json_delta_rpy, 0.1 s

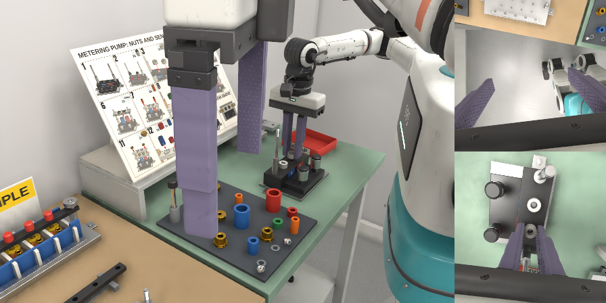R 355 -309 66, 0 0 -100, 95 -32 0, 21. L 330 320 366, 0 0 -100, 0 -100 0, 128. Base. Camera 240 609 549, 27 -84 -47, -95 -31 0

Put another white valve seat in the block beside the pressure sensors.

{"right": {"position": {"x": 0.1, "y": -0.1, "z": -2.2}, "grip": 0.00}}
